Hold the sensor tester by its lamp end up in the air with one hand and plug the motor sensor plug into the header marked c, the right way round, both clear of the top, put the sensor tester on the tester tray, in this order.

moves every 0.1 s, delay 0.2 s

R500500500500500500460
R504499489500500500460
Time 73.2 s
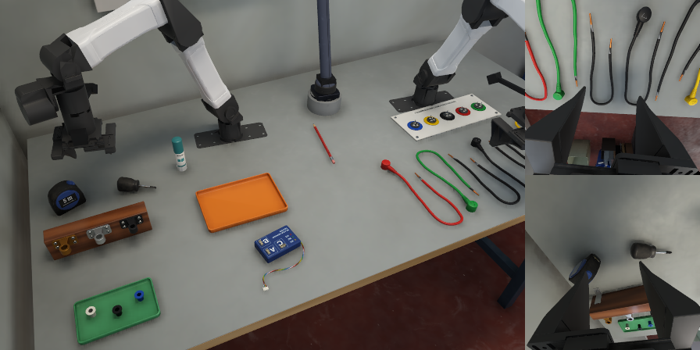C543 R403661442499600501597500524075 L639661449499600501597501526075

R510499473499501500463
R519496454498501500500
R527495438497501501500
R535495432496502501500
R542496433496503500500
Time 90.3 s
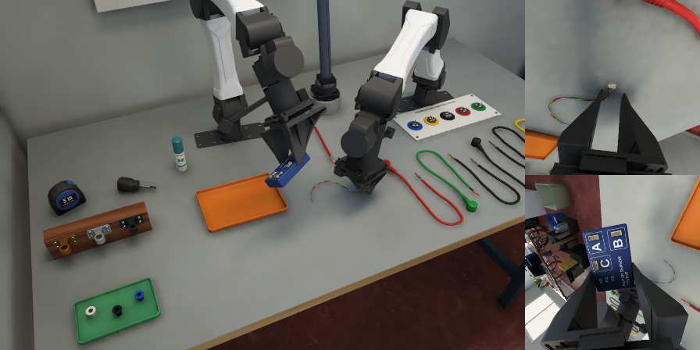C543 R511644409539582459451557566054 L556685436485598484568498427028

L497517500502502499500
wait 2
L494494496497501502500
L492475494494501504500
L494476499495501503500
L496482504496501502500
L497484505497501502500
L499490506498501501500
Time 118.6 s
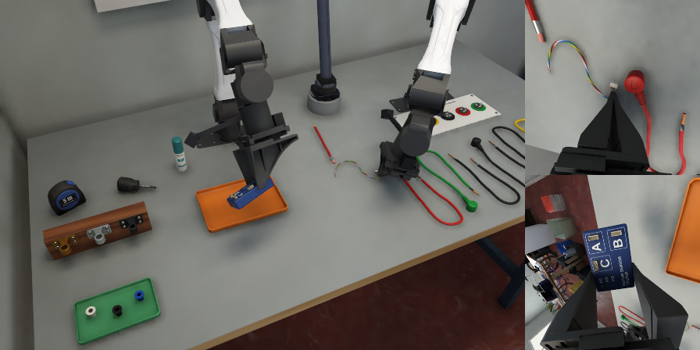C543 R494650400527584452462555575054 L568685449467594493594532494001

hold
L506508502
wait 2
L502498500499500499500
L499490497497500501500
L498483496495500502500
L498479495494500502500
L498479495
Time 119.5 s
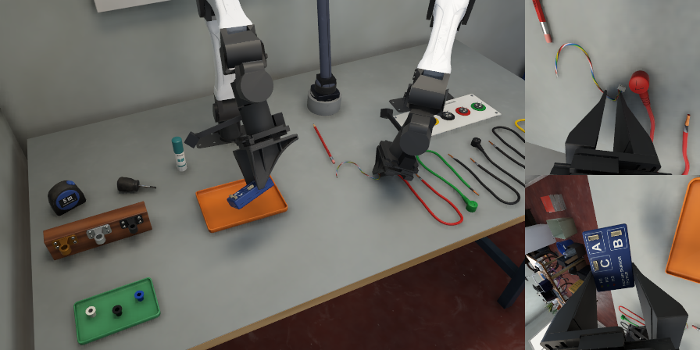C543 R494650400527584452462555575054 L567684449465593493594535495018

hold
L499486497496499501500
hold
hold
L502494499497505502500
L504498500497511503500
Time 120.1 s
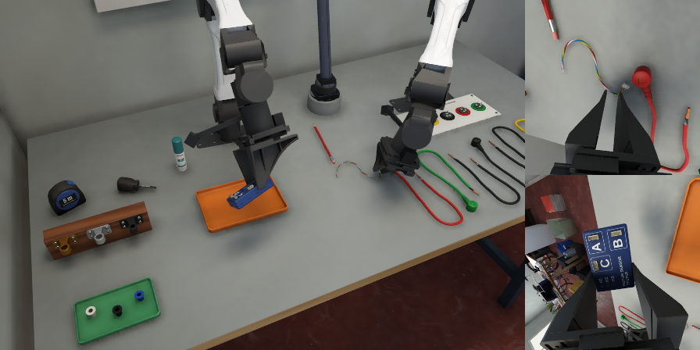C543 R494650400527584452462555575054 L567681449464593490593536494018

L506501501496516504500
L506504503497518506500
L507507503497518506500
L506509504498517505500
L505510505499513504500
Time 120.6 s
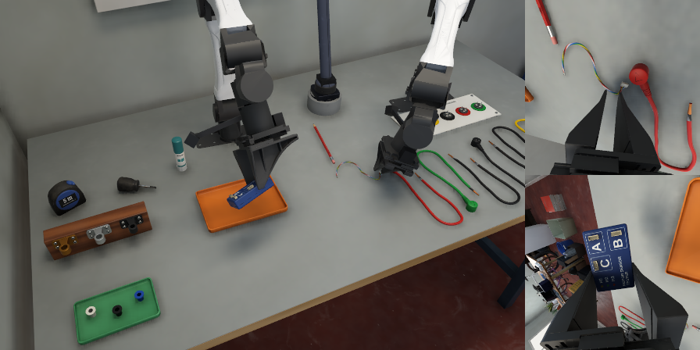C543 R494650400527584452462555575054 L568681448460591492591538482018

hold
hold
hold
L502507502
L503508501
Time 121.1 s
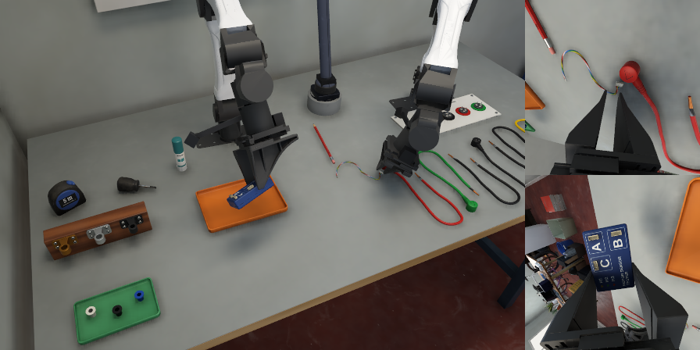C543 R494650400527584452462555575054 L569681449457590494587540471018

L503510502503501501500
L503513502504501500500
L503515503
L502515504505501500500
L502514503
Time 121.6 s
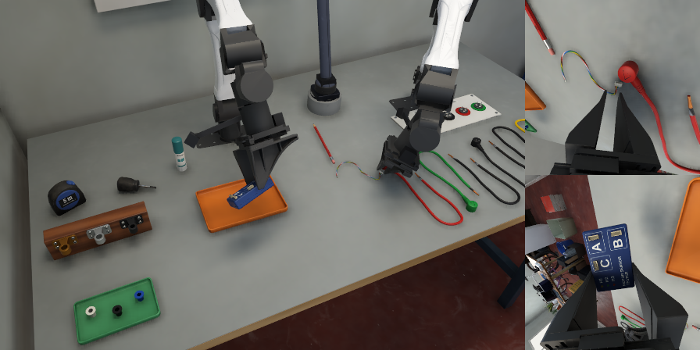C543 R494650400527584452462555575054 L569681449456590494587540470018

L502512503504500500500
L502513503504500500500
L502513503504500500500
hold
hold
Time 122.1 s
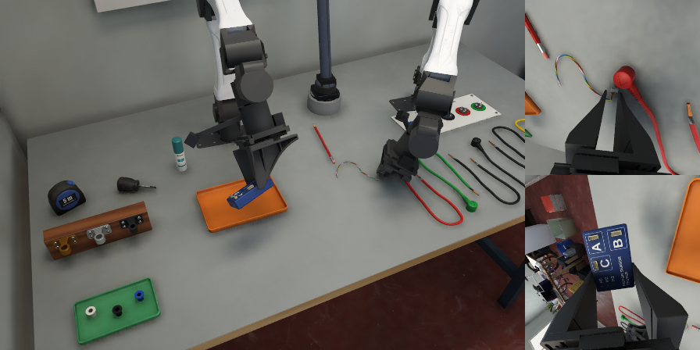C543 R494650400527584452462555575054 L570684450457590497587541471018

L500499499499500500500
L499487496496500501500
L500486497
L500488499
hold
L501492500
L502500502500499500500
L502507504502499499500
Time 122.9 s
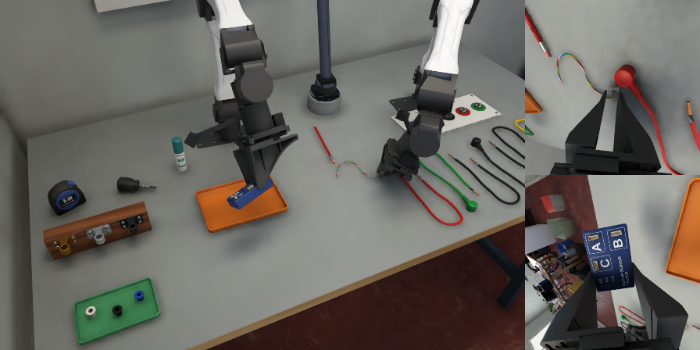C543 R494650400527584452462555575054 L569683449456590496586541471018

L502510504503500499500
L502512504503500498500
L502515505504500498500
L502517505505499498500
L502517505
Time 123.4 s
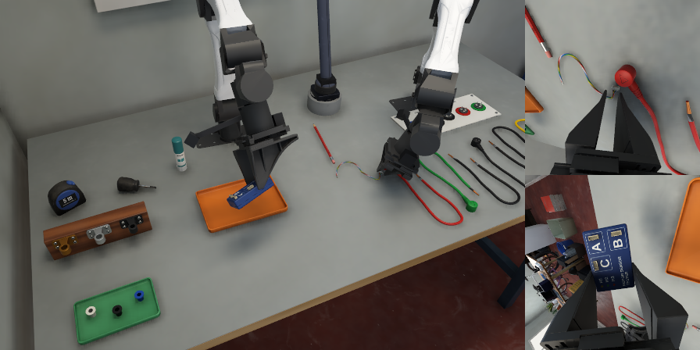C543 R494650399527584452462555575054 L569683450456590496586541471018

hold
hold
L502508503502499499500
L501505502501499499496
L501504502
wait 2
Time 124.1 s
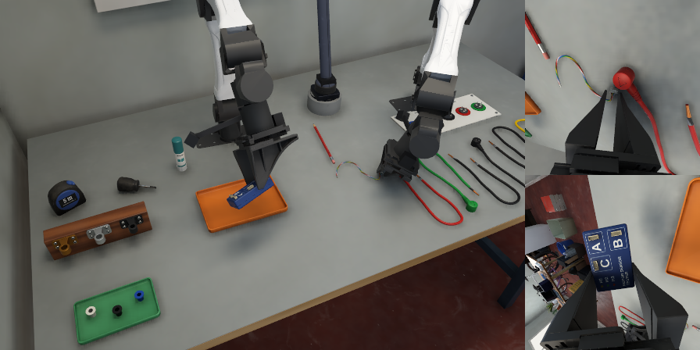C543 R494650399527584452462555575054 L570684450457590497587541471014

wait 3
L502508503502499499500
L502512504503499498500
L502513504
hold
hold
L502513504504499498500
L503514504504499498496
L503515504
hold
hold
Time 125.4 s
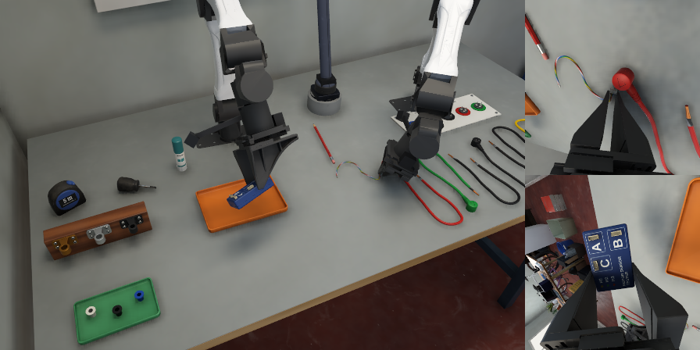C543 R494650399527584452462555575054 L570685450457590498587541472011

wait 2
L500496499498500496500
L498481495492500493500
L498483495491500488500
L499489496491501482500
L499492496491501480500
L501495496491501480500
L504496497492500481500
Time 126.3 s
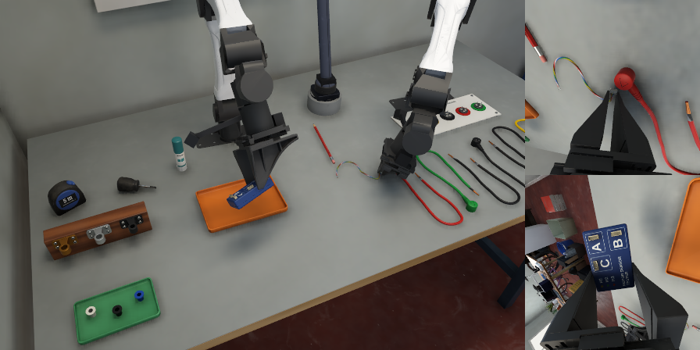C543 R494650399527584452462555575054 L569683450463593495589534469011

L506498497493500482500
L506500497495499485500
L505503497497499488500
L505507499499499491500
L504510500501499493500
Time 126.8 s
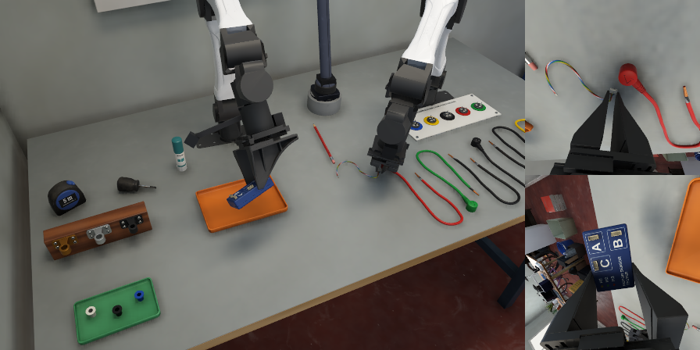C543 R494650399527584452462555575054 L568682450483598487592511463011

L503513501503499495500
L502513501503499496500
L501512502503499497500
L501511501503499497500
hold
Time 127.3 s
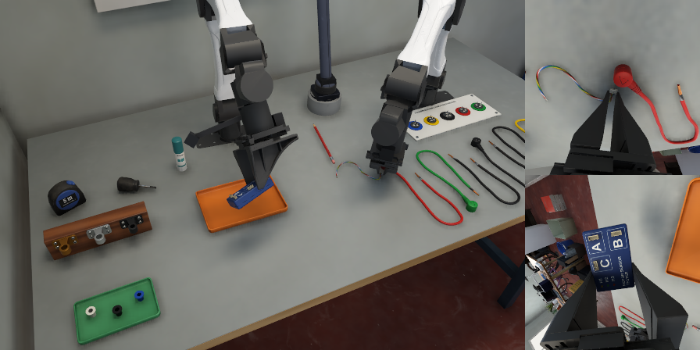C543 R494650399527584452462555575054 L570685450489599488593506464011

hold
L504513504503499497500
L507518506504500496500
L509523509505500495500
L511528512507500494500
L511530513
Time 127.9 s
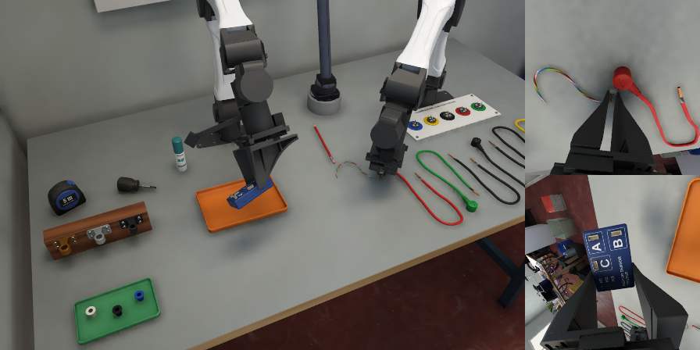C543 R494650399527584452462555575054 L570685450489599488593506464011

L512531514508500493497
L512531515508500493497
L511530514
L509526512507500495500
L508521510505500496500
L507520509
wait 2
R515497504498496500500 L503488503501500499500
R530499512496491500500 L499458499499502502500
R548500521496486500500 L500439501500508507500
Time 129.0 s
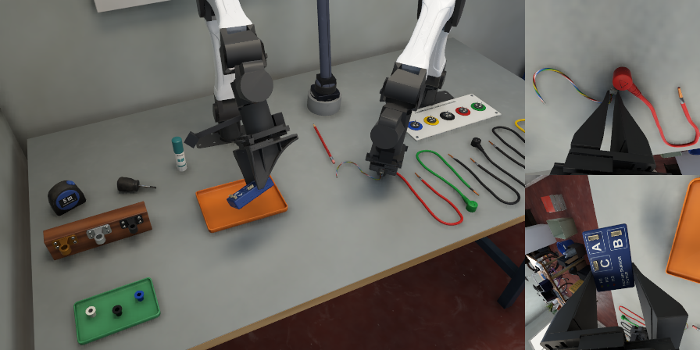C543 R494650399527584452462555575054 L570686450489599488593506464010

R559502529496482499500 L501426502500516514500
R562500532496480499500 L502429506500524520500
R560498533495480498500 L508440513502530523500
R559497537494480498500 L509453518503534525500
R557498541495480498500 L506459519501536527500
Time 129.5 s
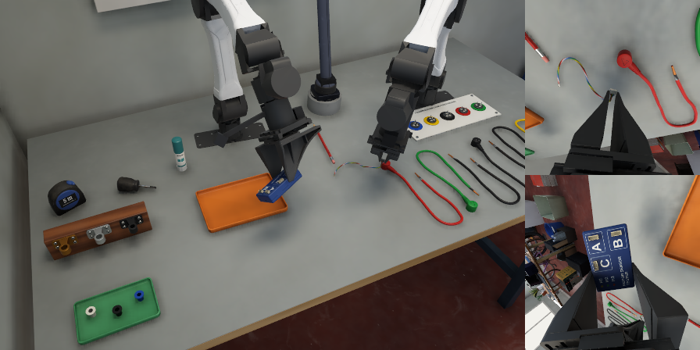C543 R512652409536584459447554565054 L570668449478597488588515454010

R555498545495480498500 L502457517497536530500
R552499547495480497500 L498451513491535533500
R549501549495480497500 L496446510486533535500
R545502552496479497500 L494444508482531535500
R542502554496479497500 L494445508480529535500
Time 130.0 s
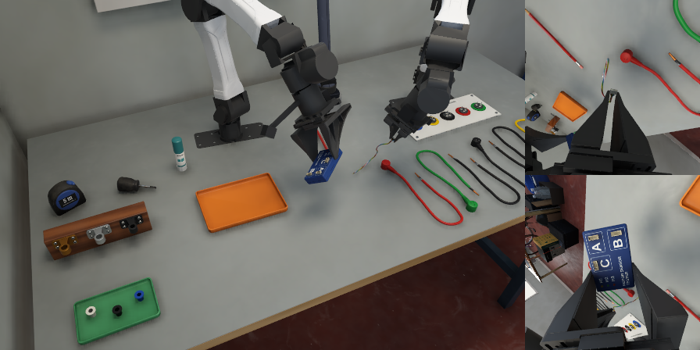C543 R532654425546583469432555548054 L574658453453588502563535431010

R538502556496479496500 L493446507479526533500
R533501557496480496500 L493447506478523532500
R528500556496481495500 L493449505478519530500
R524498552497482495500 L491456504479516527500
R523495546497484495500 L489464505480513524500
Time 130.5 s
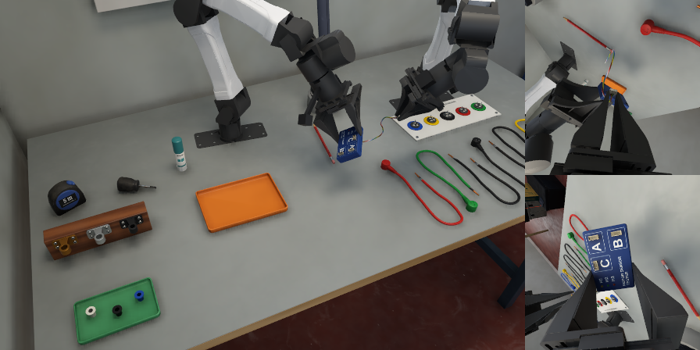C543 R547657448553583484421556525054 L574644454427568506527536411010

R527489534498486497500 L484477506
R533483521499489498500 L482489509490506511500
R536478505 L481499509
R537472493 L482503507
R531473490 L485501504
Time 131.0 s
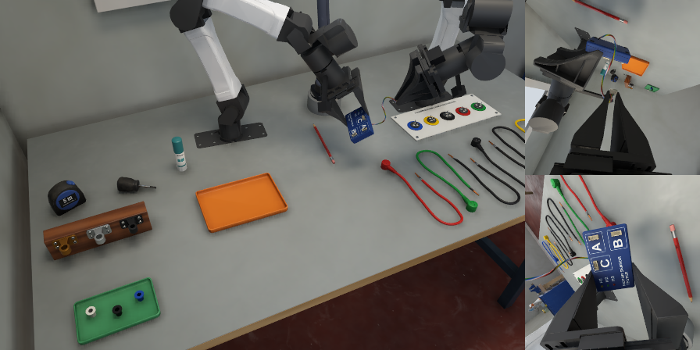C543 R556658466556583496417556506054 L571635457414550506507523403010

R522478491 L490498502
R514486493
hold
hold
hold
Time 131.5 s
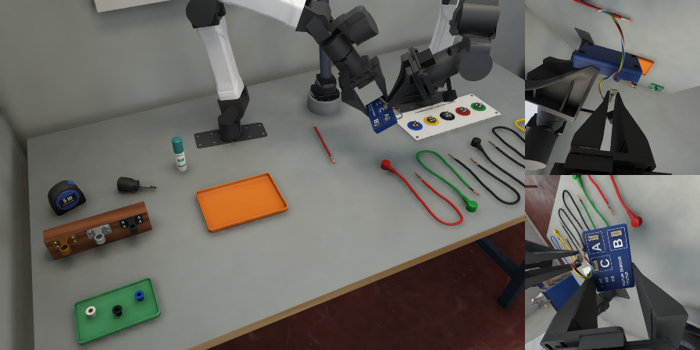C543 R565650463558581497419558505054 L567637457413549506505521402010

R503495498500499500500
hold
hold
hold
R503494495499502499500 L496497507500502502500
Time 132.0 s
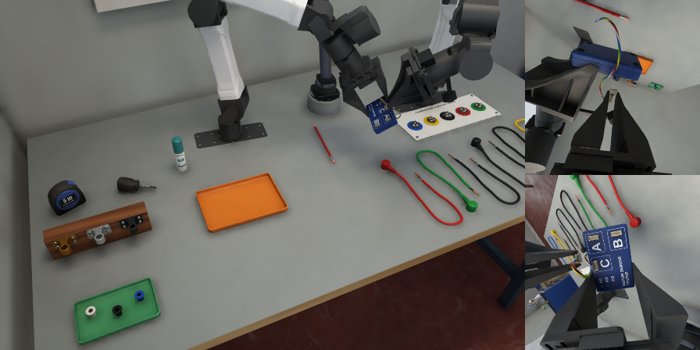C543 R565651463557582497418557505054 L567637457413549506505521402010

R502494493500504499500 L495499509500503502500
R501494493500505499500 L493501511500504502500
R501494492500506499500 L492502512500504503500
R501494492500506499500 L492501513500505503500
R501494492500506499500 L492500511499505503500
L493497509
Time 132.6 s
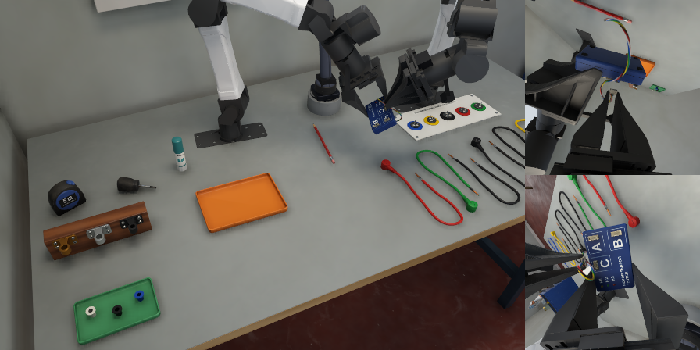C543 R564651463556583497418556507054 L566639459413549509503523403010

R502494493500505498500
hold
hold
hold
hold
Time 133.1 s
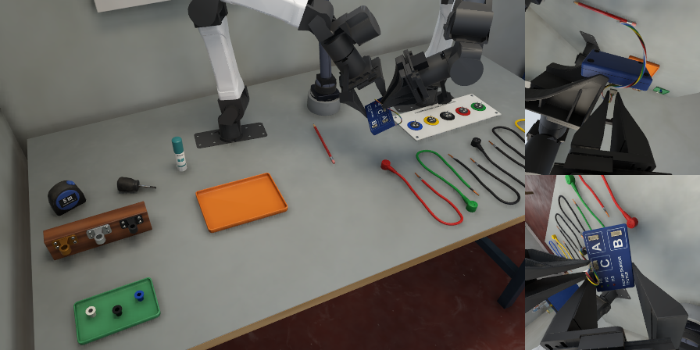C543 R564651463556583496418556510054 L565639460413548511501523403010

R503493491496502499500 L499495501496502503500
R502492488494501499500 L502495499494502504500
R501491486492502500500 L503494497493502505500
R501491485492502500500 L503494497492502505500
R501491486493502500500 L503494497
R502492489
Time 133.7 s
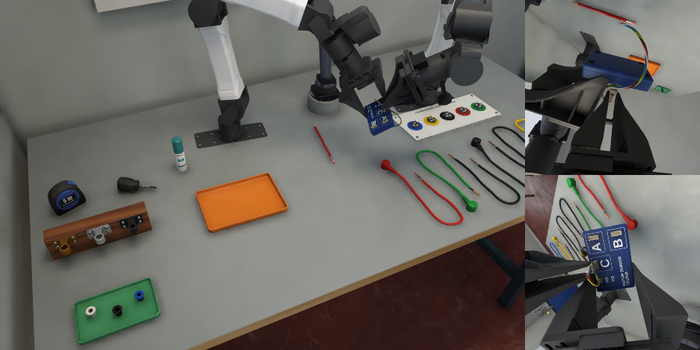C543 R564651462556583494418556510054 L566639460413548510500521402010

hold
hold
L500494501
hold
hold
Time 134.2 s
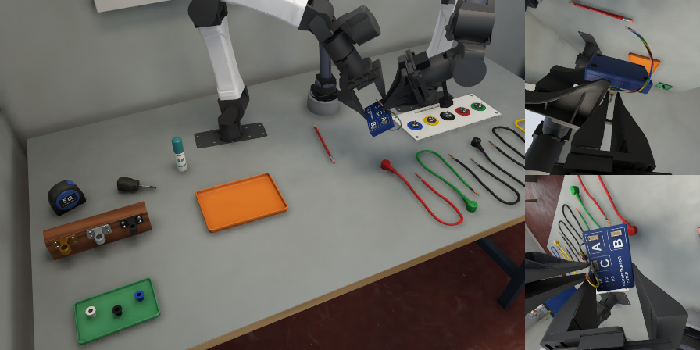C543 R563650460555583490417556509054 L566639459412547510499518402010

R506495503504500497500 L500499507503499503500
R508496510509500496500 L500503511508498503500
R508497512510500496500 L500503512510497503500
hold
L500498506505498502500
L500496504
hold
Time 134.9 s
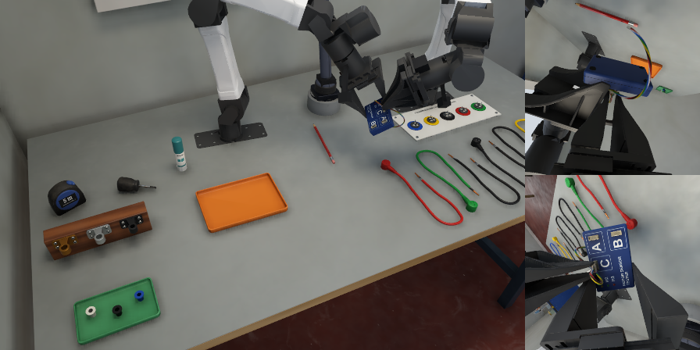C543 R564651463556583496418556512054 L566641461412545511500524403010

hold
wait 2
R506493499500498498500 L502498502502498500500
R507493499499497498500 L504500502502497498500
R507493499498497498500
R507493498498497498500
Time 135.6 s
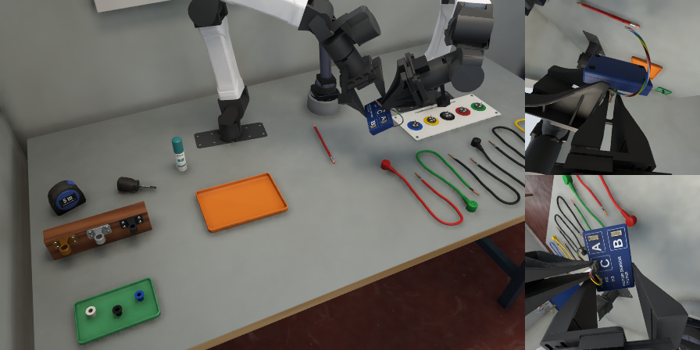C543 R564651464556583498418556513054 L566641461412545512500526403010

L504501501
R506493498
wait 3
R505492497499500497500 L505504499498499496500
R505490495499501497500 L507507498498499495500
R504487492498503496500 L510511498499498492500
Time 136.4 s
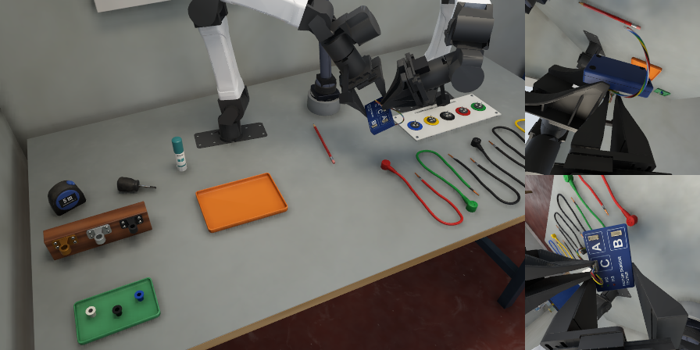C543 R564651464556583498418556511054 L566641461412546512502527404010

R504483488497504495500 L513515500500498490500
R504477484494505493500 L518522502502497487500
R504472480493506492500 L523528503504497484500
R504471479492507492500 L523529504504497483500
L523528504
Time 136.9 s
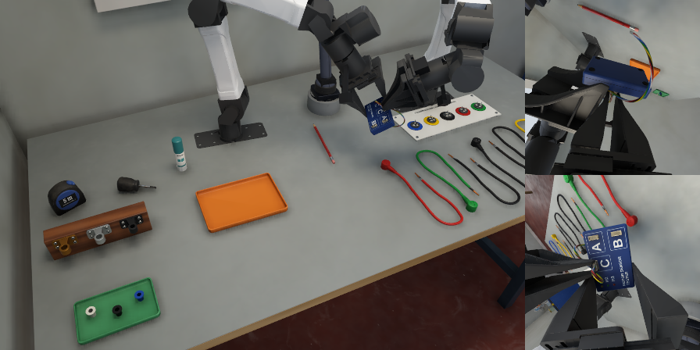C543 R564651463556583497418556512054 L567642461413547511502527404010

hold
R504471480
R504470479 L523528504505497483495
R504468475491507491500 L526530506506496482500
R503464471489509490500 L529534509508496480500
R502458466487510489500 L535540511510495476500
R502451461484512487500 L542546514512495472500
R500444457482514486500 L548552517515495467500
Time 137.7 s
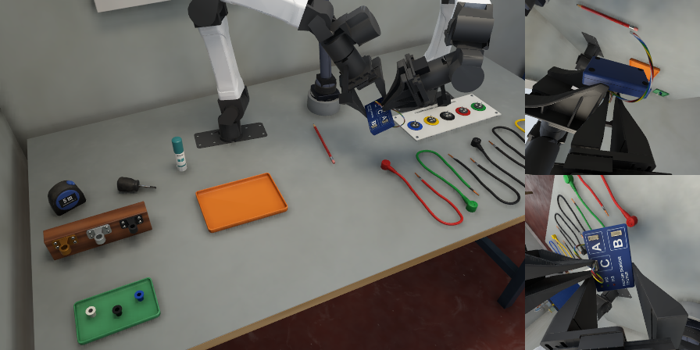C543 R564651463557582497418557512054 L567642461413548511503527404010

R499437454480516484500 L555558521517494463500
R497430450478518483500 L562563525519494459500
R496425446476519482500 L567567528521494455500
R495423446 L568567528
R496425447 L566565528
R498434453479516484500 L557558523518495462500
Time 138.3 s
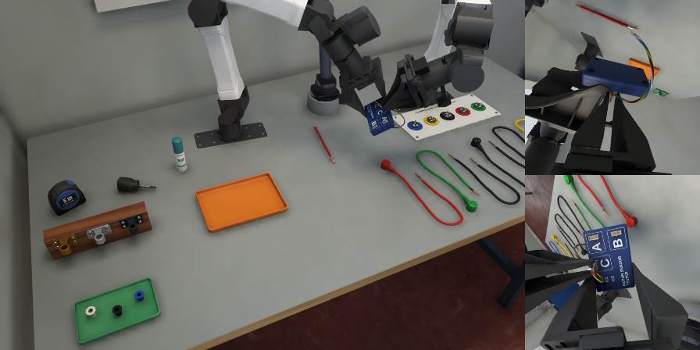C543 R564651462557582497419557513055 L568643461414549511503527404010

R500446461483513487500 L546548518514495469500
R502457469486510489500 L535538514511496476500
R504467475489507491500 L526529510508496482500
R505469476490507492500 L524528509507497483500
L524528509
R505468476490507491500
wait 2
R505477482493505493500 L517519506504497488500
R505486487496503496500 L509510503502498494500
R504491491498502497500 L504504501500499497500
R504495494499501498500 L501500500499500499500
R504495495 L501499500499500499500
L502500500499499499510
R504495495 L502500500499499499504
hold
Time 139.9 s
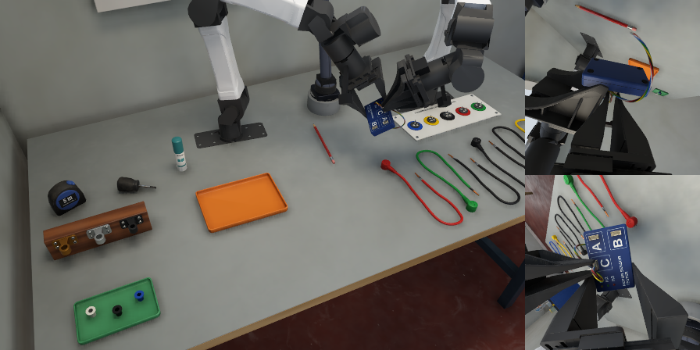C543 R564651463556583497418556512054 L567642461413547510502526403010

hold
hold
hold
hold
hold
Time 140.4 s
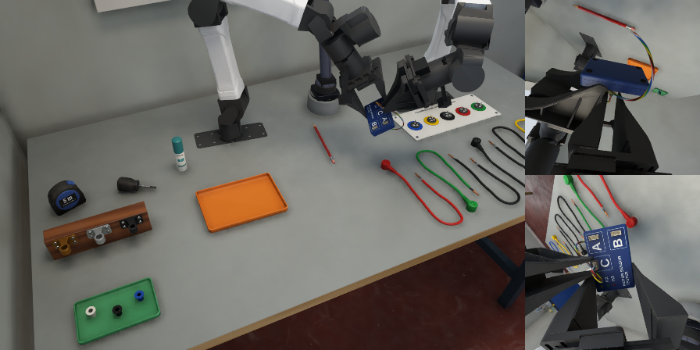C543 R564651463556583498418556512054 L567642460413547510502525403014

hold
R505494495497499498500 L499497503500500501500
R505494495496498498500 L497494503500501504500
R506494495496497498500 L497493504
hold
R505494495
hold
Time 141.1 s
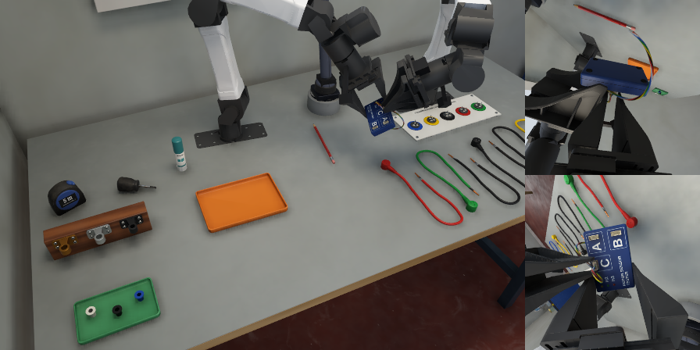C543 R564651463556583498418556511054 L567642460412547510502525403014

L498495503
hold
hold
hold
hold
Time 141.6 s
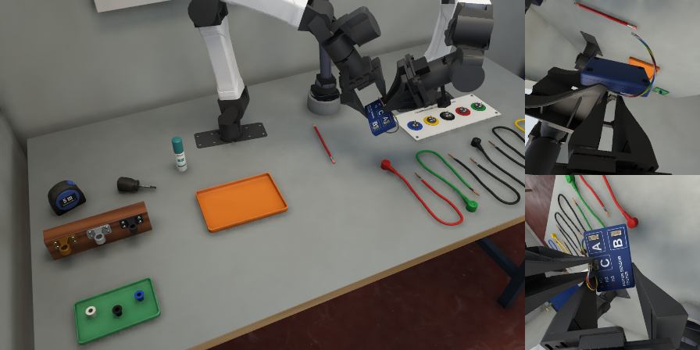C543 R564651463556583498418556509054 L566642460412546510502525403014

hold
hold
hold
L498495503499501503496
hold
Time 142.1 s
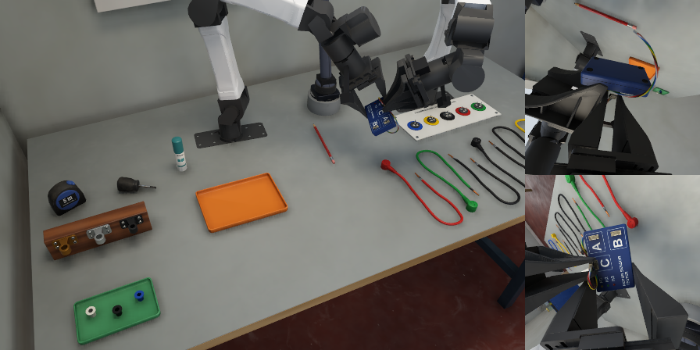C543 R564651463556583498418556509054 L566642460412546510502525403014

L499495503499501503497
hold
hold
L499496503
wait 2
R493505504498501497500 L506493492501499499500
R482516510499503497500 L511492482503498495500
R470525505499507497500 L509498476508494488500
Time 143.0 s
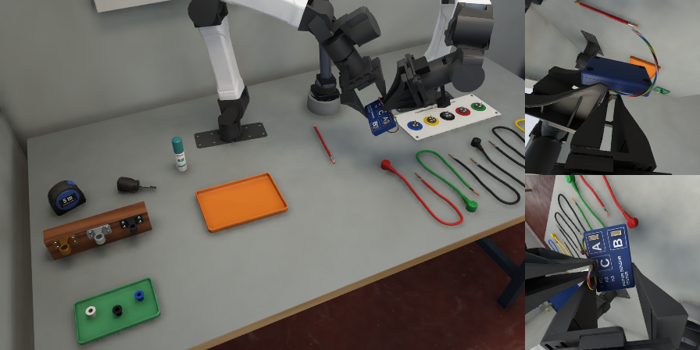C543 R564651463556583498418556509054 L566641460412546511501525403011

R464526491499511498500 L504511475514489480500
R471513467499516497500 L499525484521485474500
R480499445499519496500 L495532490526480470500
R481488429498523496500 L491533490525476468500
R478484425498523496500 L490531488523472467500
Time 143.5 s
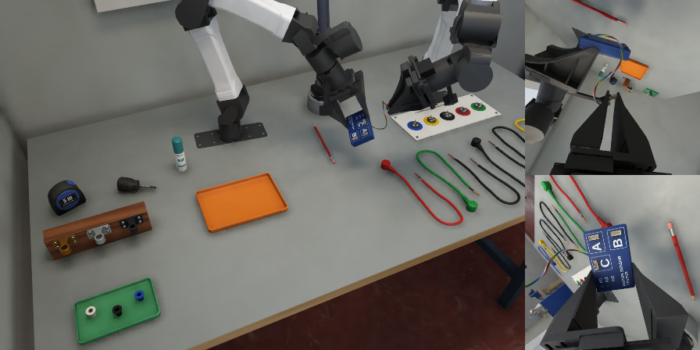C543 R552662462552585494417553517054 L567641453418556509512533406011

R476482427497522496500 L490530485520468467500
R472481430498521497500 L490531481517464468500
R466482435498520498500 L489535480514461470500
R462483442499519499500 L487538479510460471500
R460484448499518499500 L486542480507459473500
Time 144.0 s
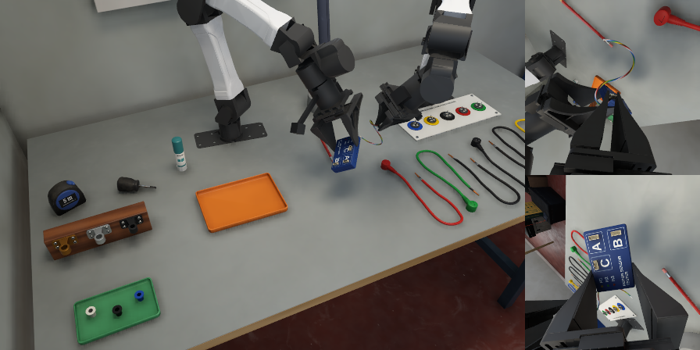C543 R542659437550583477427555540054 L562650450437577507545543422011

R461485454499516499500 L486545481505459475500
R463487460500515499500 L489546480504460479500
R465488464500513500500 L494547479504462484500
R467489469500512500500 L504547481509467492500
R469490472499510500500 L513547485513474500500
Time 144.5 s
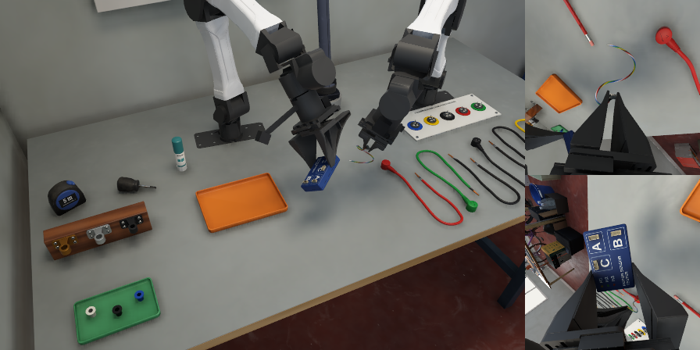C543 R525654416542583463441556559054 L556664446464593495584530456011

R472491477499508500500 L520544490514481505500
R476492480499507500500 L526539491512487508500
R481492484499505499500 L523527493507492508500
R487492486499504499500 L516516496502497508500
L508517499501500506500
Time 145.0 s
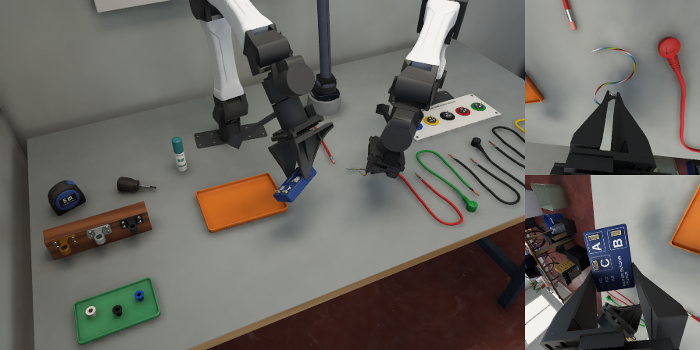C543 R514653408537583458450555566054 L561677441468595496593531482011

R497493492 L504520501502501504500
L501517501
R501494495
L500512500
hold
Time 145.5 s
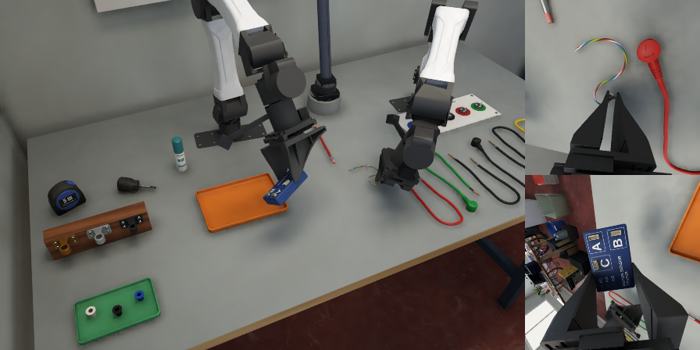C543 R510652406535583457453555569054 L566683441463593498592536487011

hold
hold
L502512503503501500500
L503514503
L503516504504501499500
L503516504
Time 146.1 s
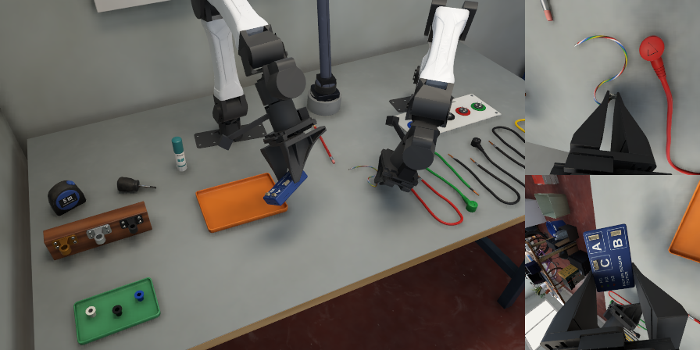C543 R510652406535583457453555569054 L566683441465593498592535484011

L502515503
L502513503504500500504
hold
hold
hold
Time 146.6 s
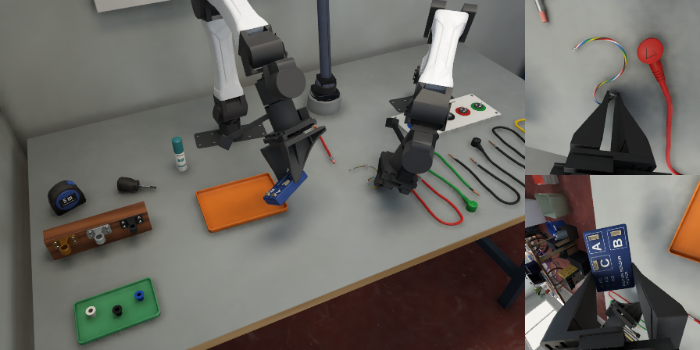C543 R510652406535583457453555569054 L566685441463593499592537487012

L503512502503500499505
hold
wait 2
L501492497497500497500
L496476493493499495500
L494479491493497487500
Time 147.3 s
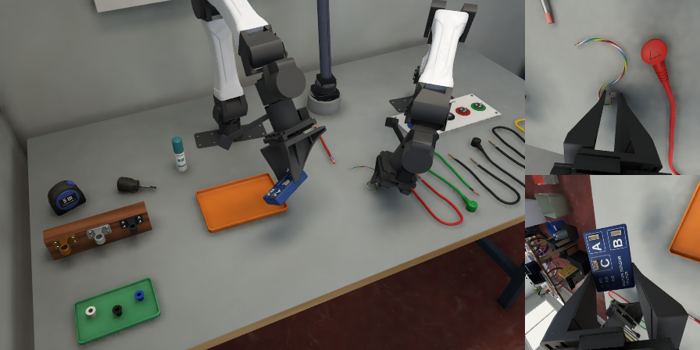C543 R510652406535583457453555569054 L565684441461592500591538487020

L493486489494495478500
L491492490495494472500
L495503495497493468492
L503516502500492468500
L511521507503492471500
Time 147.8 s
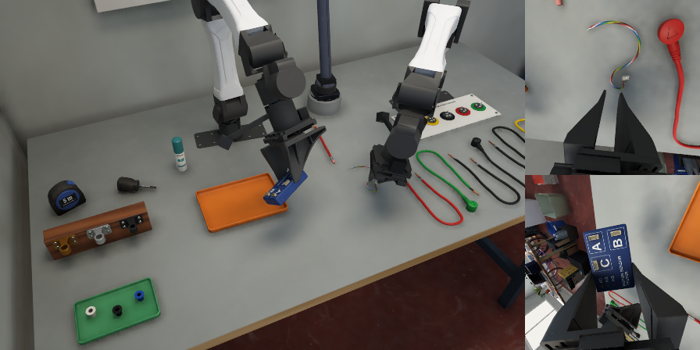C543 R510652406535583457453555569054 L559677436477597488597521485012

L514516507503493478500
hold
hold
hold
hold
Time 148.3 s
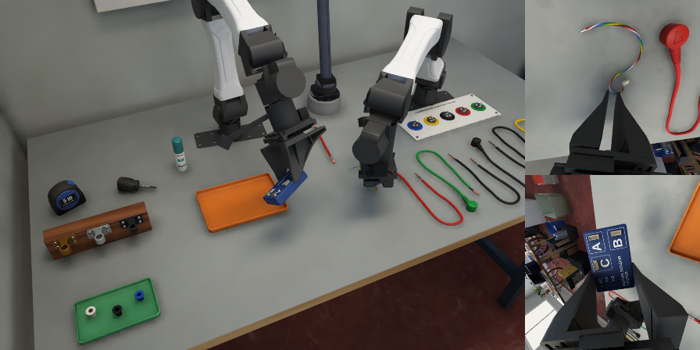C543 R510652406535583457453555569054 L561682438500599490600499490012

hold
hold
L501504499500499498500
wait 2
L502508504502499497500
L503511508504500496500
L503514509505500496500
L503515510
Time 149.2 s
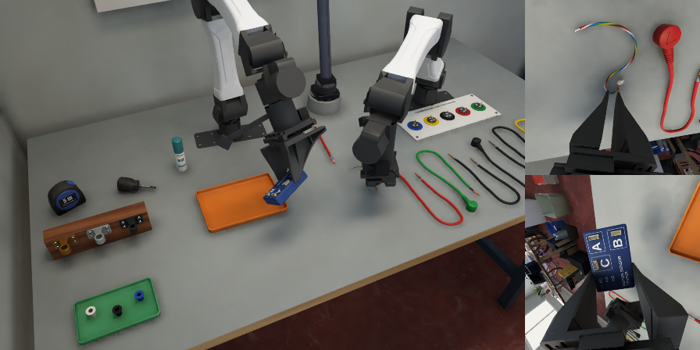C543 R510652406535583457453555569054 L562681438503599490600496491012

L503517510505500496500
L503518509505500496500
L503519509505500496500
L503519508505500496500
L503519508505500496500
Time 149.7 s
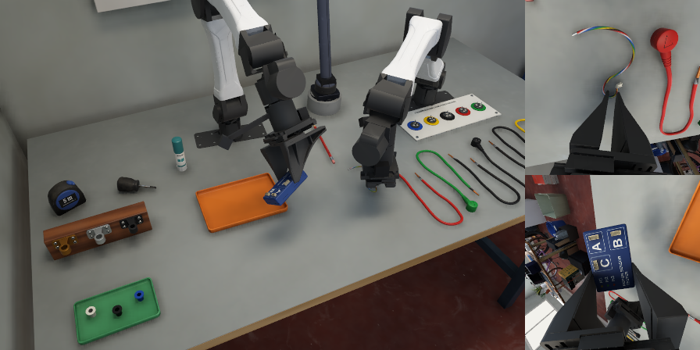C543 R510652406535583457453555569054 L563683439504600492599495491012

L503518507505500496500
L503516507
hold
L502512506
hold
